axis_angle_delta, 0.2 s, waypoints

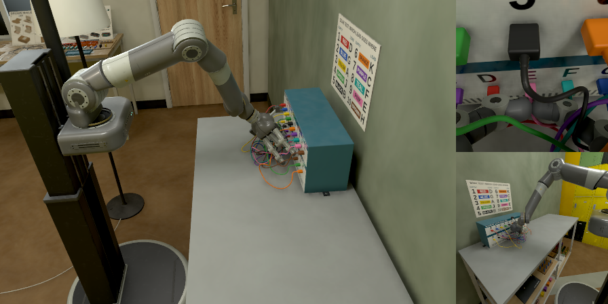R 770 143 71, 74 -6 -67, -13 -99 -6, 0, tips 0 -12 158, 30 111 168, 0 9 160, -30 112 167. Base. Camera 477 -1133 893, 3 83 -55, 100 -7 -5

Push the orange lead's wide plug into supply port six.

position: -0.4 0.0 0.0; rotation: -0.47 0.52 0.71 0.2; gripper: 0.3; thumb: 0.0 -0.3 0.0; index: 0.0 1.1 -0.9; middle: 0.0 0.4 -0.1; ring: 0.0 1.1 -0.9
base: 0.0 0.0 0.0
